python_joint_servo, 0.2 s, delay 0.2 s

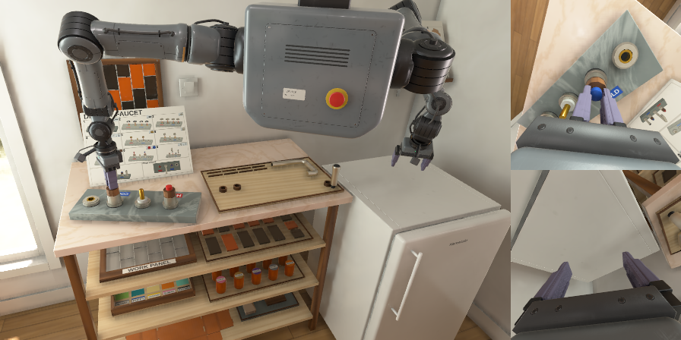R joints 107 -7 146 127 44 -41 162, 389 -357 188, 47 0 -88, 0 100 0, 94. L joints 73 117 -127 97 -38 2 29, 51 664 117, -1 0 -100, 63 78 0, 21. Torso joints 613. Base. Camera -861 -42 766, 86 18 -48, 23 -97 4
right.servo_j([1.865, -0.129, 2.546, 2.223, 0.776, -0.710, 2.830])
right.gripper.move(0.094)
left.servo_j([1.275, 2.046, -2.212, 1.693, -0.664, 0.036, 0.508])
left.gripper.move(0.021)
torso.move(0.613)
base.move(0.000, 0.000, 0.000)

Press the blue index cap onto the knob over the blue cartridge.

right.servo_j([1.868, -0.127, 2.541, 2.224, 0.780, -0.706, 2.825])
left.servo_j([1.291, 2.020, -2.257, 1.676, -0.631, 0.034, 0.518])
left.gripper.move(0.000)
torso.move(0.612)
